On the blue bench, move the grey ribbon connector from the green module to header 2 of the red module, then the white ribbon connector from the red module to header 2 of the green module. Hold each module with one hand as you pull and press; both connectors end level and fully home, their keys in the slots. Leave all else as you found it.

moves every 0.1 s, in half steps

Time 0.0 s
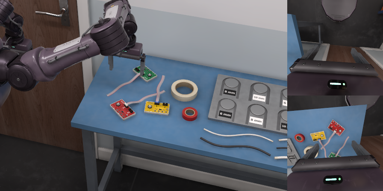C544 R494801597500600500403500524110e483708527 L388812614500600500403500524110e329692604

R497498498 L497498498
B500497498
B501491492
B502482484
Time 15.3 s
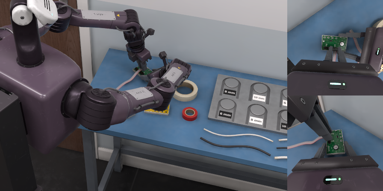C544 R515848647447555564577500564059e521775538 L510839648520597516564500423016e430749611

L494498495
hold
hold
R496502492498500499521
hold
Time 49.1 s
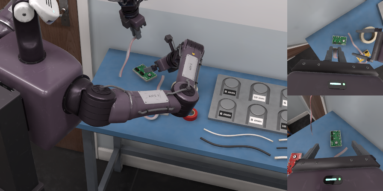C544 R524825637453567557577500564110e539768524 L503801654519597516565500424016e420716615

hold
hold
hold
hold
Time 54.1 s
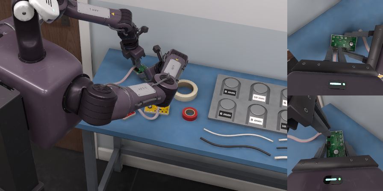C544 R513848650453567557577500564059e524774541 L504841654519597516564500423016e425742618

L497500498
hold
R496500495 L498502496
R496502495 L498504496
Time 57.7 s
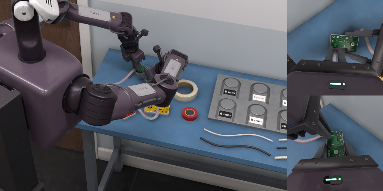C544 R513848650453567557577500564059e524774541 L504845654520597516564500423016e426745618

hold
hold
hold
R495498496500500500521 L497498498500500500512
hold
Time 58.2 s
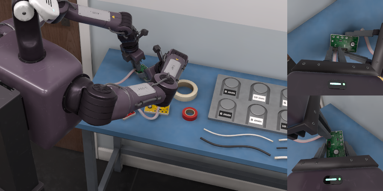C544 R513848650453567557577500564059e524774541 L504844654520597516564500423016e426745618

hold
hold
hold
hold
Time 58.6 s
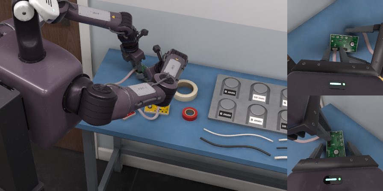C544 R513848650453567557577500564080e524774541 L504844654520597516564500423028e426745618

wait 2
R499498494 L497498498
R500496493 L497492498
R501492488 L497482498
R506482482 L496468499
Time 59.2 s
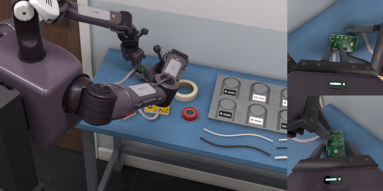C544 R514847649453567557577500564080e525774540 L504843654520597516564500423028e426744618

R513470475 L495456496
R518454469 L493438490
R520440463498500499500 L487428483
R515430459 L482426477
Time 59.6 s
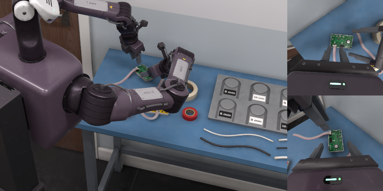C544 R518838643453567557577500564080e533772531 L503830652520597516564500423028e421735620

R506424458 L479434475
R497430460 L483452480
R491440466 L487470483
R489458474 L492488491
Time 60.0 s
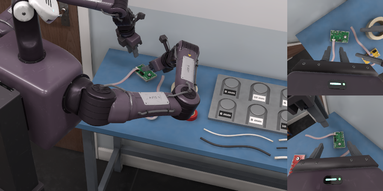C544 R518823635453568557577500564080e541768521 L500819648520597516564500423028e416728622

R490472483
R492486491
hold
hold
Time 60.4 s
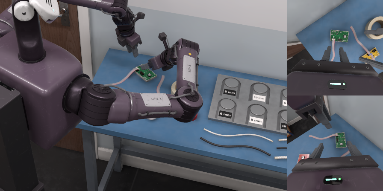C544 R517820633453567557577500564080e542767518 L500819647519597516564500423028e416728622

hold
hold
R497500500
hold
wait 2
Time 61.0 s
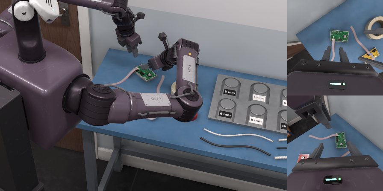C544 R517820633453567557577500564080e542767518 L500819647519597516564500423028e416728622

hold
hold
hold
hold
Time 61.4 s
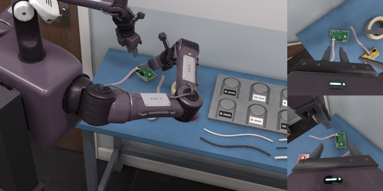C544 R517820633453567557577500564080e542767518 L500819647519597516564500423028e416728622

hold
hold
hold
hold
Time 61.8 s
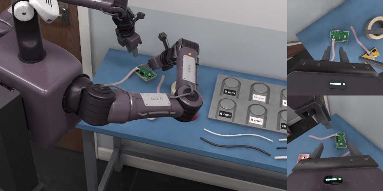C544 R517820633453567557577500564080e542767518 L500819647519597516564500423028e416728622

done
